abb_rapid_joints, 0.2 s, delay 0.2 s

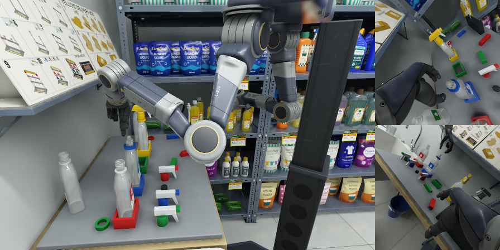R joints 26 -11 0 98 57 -90 -94, 340 -136 145, 14 32 -94, 38 86 35, 96, tips 14 -9 124, 24 102 126, 6 102 125, -10 40 66, -21 39 60. L joints 85 42 -62 99 66 -84 -47, 444 363 294, 10 5 -99, -77 64 -4, 42, tips 15 -19 125, 24 -76 125, 7 -76 125, -10 -40 66, -21 -40 59. Torso joints 826. Base. Camera -134 768 563, 55 -75 -36, -81 -59 -1
T_ROB_R: MoveAbsJ [25.9,-11.4,-0.2,98.2,57.3,-90.0,-93.8], vmax, fine, tool0;
T_ROB_R: g_MoveTo 96.0;
T_ROB_R: Set_thumb [14.5,-9.0,124.0];
T_ROB_R: Set_index [23.7,101.9,125.6];
T_ROB_R: Set_middle [6.1,102.0,125.2];
T_ROB_R: Set_ring [-9.7,40.4,66.1];
T_ROB_R: Set_little [-21.0,38.9,59.9];
T_ROB_L: MoveAbsJ [84.6,41.5,-62.2,99.3,66.0,-84.1,-46.8], vmax, fine, tool0;
T_ROB_L: g_MoveTo 42.0;
T_ROB_L: Set_thumb [15.2,-18.7,124.8];
T_ROB_L: Set_index [24.1,-75.6,125.4];
T_ROB_L: Set_middle [6.7,-75.8,125.3];
T_ROB_L: Set_ring [-9.9,-40.4,66.0];
T_ROB_L: Set_little [-21.2,-39.7,58.8];
Set_torso [826.1];
Set_base [0.0,0.0,0.0];

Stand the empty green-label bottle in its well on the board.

T_ROB_R: MoveAbsJ [25.9,-11.3,-0.2,98.3,57.3,-90.0,-93.6], vmax, fine, tool0;
T_ROB_R: Set_thumb [14.6,-9.3,124.1];
T_ROB_R: Set_index [23.8,102.5,125.2];
T_ROB_R: Set_middle [6.0,102.2,125.2];
T_ROB_R: Set_ring [-9.8,40.5,66.2];
T_ROB_R: Set_little [-20.7,38.8,59.8];
T_ROB_L: MoveAbsJ [91.4,38.6,-64.3,98.6,56.9,-72.9,-60.7], vmax, fine, tool0;
T_ROB_L: g_MoveTo 42.3;
T_ROB_L: Set_thumb [15.4,-18.3,124.8];
T_ROB_L: Set_index [24.1,-75.7,125.4];
T_ROB_L: Set_middle [6.6,-76.0,125.2];
T_ROB_L: Set_ring [-9.9,-40.6,65.9];
T_ROB_L: Set_little [-21.4,-38.7,59.8];
Set_base [0.1,0.0,0.0];
